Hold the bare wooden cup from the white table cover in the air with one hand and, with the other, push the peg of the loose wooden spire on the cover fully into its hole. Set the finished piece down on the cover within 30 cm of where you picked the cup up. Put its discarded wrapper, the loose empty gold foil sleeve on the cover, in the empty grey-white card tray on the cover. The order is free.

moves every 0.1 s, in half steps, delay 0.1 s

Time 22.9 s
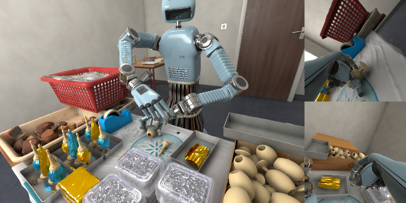C524 R507570367535594505540490409000t516577624i525591626m506591626r490564557l478563550e470497463 L494606401477595478593514465063t516451628i526371628m507371627r490437571l479440562e604564429

Rt500499500i500500501m500501500r500500504l501499504
Rt501508497i499495498m500495498r501500505l502499505 Lt500495500m500505500
Rt502514494i498491496m499491496r500500503l501500502 Lt500495500i500505500m500505500
Ri498493497r500501499l500500499 Lt500496500i500505500m500505500
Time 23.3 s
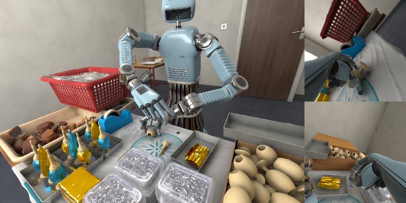C524 R507570367535594505540490409000t516578624i525590626m506590626r491564561l478562554e470497463 L494606401477595478593514465053t516446628i526376628m507377627r490437571l479440562e604564429

Rt501507497i499496499m500496499r500500497l500501497 Lt500496500i500505500m500505500
Rt500501499i499499500m501500500r500500497l500501497 Lt500501500i500505500m499500500
Rt500497501i500501501m501502501r500500497l500501497 Li500505500m500499500
Rt500493502i501503501m500504501r500501497l499501497 Lt500501500i500500499m500501500
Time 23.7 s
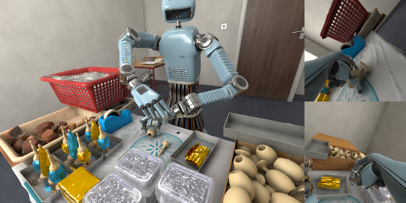C524 R507570367535594505540490409000t516580623i525590626m506589625r491564558l478563551e470497463 L494606401477595478593514465047t516444628i526383628m507379628r490437571l479440562e604564429

Rt500494502i501504501m500504501r500501499l500500499 Lt500493500i499503499m500505499r500500498l501500499
Ri501502501m500503501r500500503l501499503 Lt501485499i499507499m500509498r500500496l501500496
Rt500504499i499498499m500498499r500499506l502498505 Lt501481498i499510499m500511498
Rt501511496i498493497m500493497r500499504 L500498500i499510499m500511498r500500496l501500496
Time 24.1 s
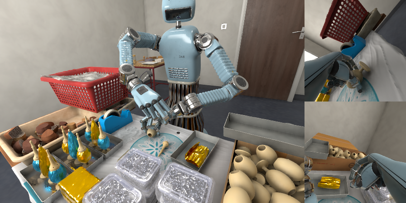C524 R507570367535594505540490409001t516575625i526592627m506592626r491564559l478562552e470497463 L494606401477595478593514465041t516439628i526383627m507380627r491438568l479440559e604564429

Rt501514495i497492497m499492497r500500501l501500500 L500488500t501485498i499513499m499513498r500500496l501500497
Ri498494498r499501498l500501498 L500474502m499514497r500500496l501500497
Rt501504498i499497499m500498499r500500497l500501497 L500458502r500500496l501500497
Rt500499500i500499500m501500501r500500497l499501497 L500448500i498513498r499500496l500500497
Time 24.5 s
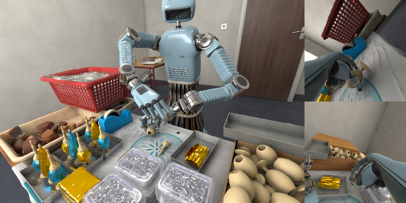C524 R507570367535594505540490409000t516581623i524590626m505588625r491564559l478562552e470497463 L494601401477595478593514465039t516438628i526383628m506381628r491438564l479439556e605562427

Rt500495502i501502501m501503502r500500497l499501497 L500454500
Rt499493502i501504501m500504502r500501497l499501497 L500468500t500486498r499499497l500499497
Ri501503501r500501501l501499501 L500484500
Rt500499500i501500500m500501500r500500505l502498504
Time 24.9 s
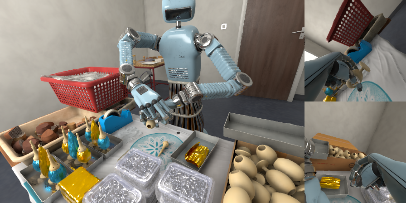C524 R507570367535594505540490409001t516574625i525593627m506592627r491565556l477563549e470497463 L494594401478595478593514465039t516437628i525383628m506381628r490438560l478438552e606559425

Rt501508497i499495498m500496498r500499506l502498505 Lr500498498l500499498
Rt502514494i497491497m499492496r500500503
Rr499500499l500501499 L500498502
Rt501507497i499496498m500496498r499500497l500501497 L506490499501498504500
